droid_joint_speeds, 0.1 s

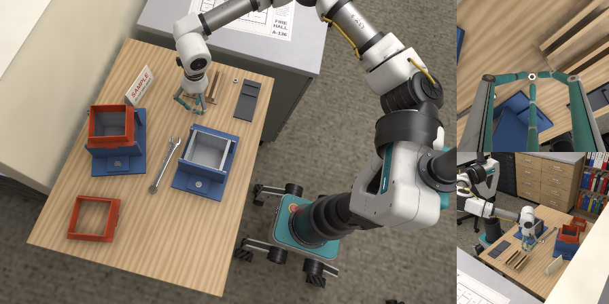R joints 109 38 -120 83 -77 69 16, 610 -177 27, 0 0 -100, -91 -42 0, 26, tips 0 -20 199, 17 9 200, -17 9 200. Torso joints 260. Base. Camera 421 319 987, 2 -37 -93, -95 -31 10

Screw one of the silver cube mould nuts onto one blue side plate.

[-0.02, -0.01, -0.03, -0.01, 0.00, -0.04, -0.01, 0.85, 0.000, 0.000, 0.000, 0.000, 0.000, 0.000, 0.000, 0.000, 0.000, -0.001, 0.000, 0.000, 0.00]
